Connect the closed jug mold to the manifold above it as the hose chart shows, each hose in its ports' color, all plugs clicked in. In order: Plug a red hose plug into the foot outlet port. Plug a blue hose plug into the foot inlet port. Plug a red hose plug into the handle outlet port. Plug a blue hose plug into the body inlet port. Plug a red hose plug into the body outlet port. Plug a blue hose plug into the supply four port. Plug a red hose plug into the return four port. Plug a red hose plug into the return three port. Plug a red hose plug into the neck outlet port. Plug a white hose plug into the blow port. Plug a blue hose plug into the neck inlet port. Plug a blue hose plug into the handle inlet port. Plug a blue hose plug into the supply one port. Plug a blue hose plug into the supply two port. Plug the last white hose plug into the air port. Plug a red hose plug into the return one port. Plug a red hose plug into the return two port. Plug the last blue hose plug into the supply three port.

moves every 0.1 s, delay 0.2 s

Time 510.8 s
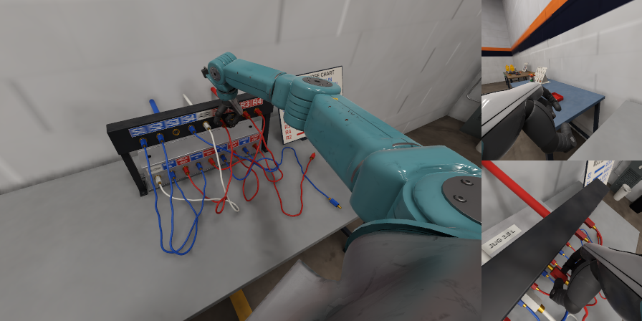C542 R484602407454588487576546546003t519534606i518558608m507546562e534547345 L352597218472571565596525514017t517475606i517430607m506456574e434590136 E458542

R499500502
R499499502
hold
Rt501522486
hold
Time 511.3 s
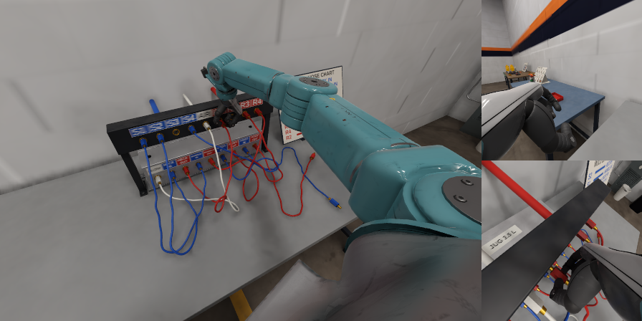C542 R484602408454588487576546546003t519534606i518558608m507546562e533547345 L352597218472571565596525514017t517475606i517430607m506456574e434590136 E458542

hold
R498498502502501501500
R497498504504503503500
R496498506506504503500
R495497506506504503500
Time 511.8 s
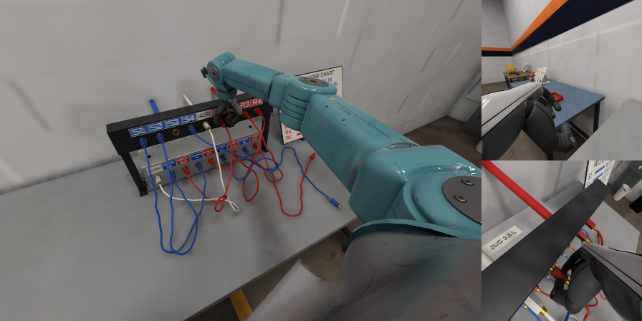C542 R484602408453588489576546546003t518534606i518558608m507546562e534548345 L352597218472571565596525514017t517475606i517430607m506456574e434590136 E458542

R496497504504502502500
hold
hold
hold
R497496504500500503500
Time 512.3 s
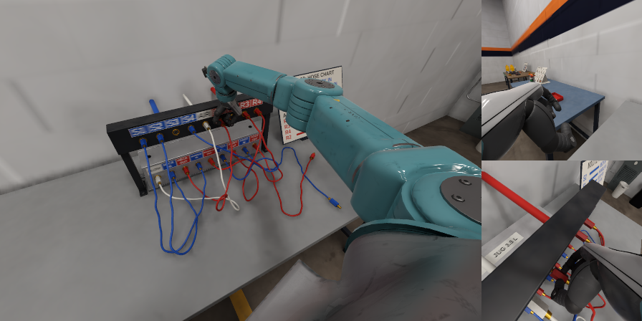C542 R483602410450587497577546545003t517534606i518558608m507546562e536548345 L352597218472571565596526514017t517475606i517430607m506456574e434590136 E458542

R496495505499500505500
R495494506502500500500
R493494507504500494500
R493494508502500500500t504523484i506476482
R493494509498500507500
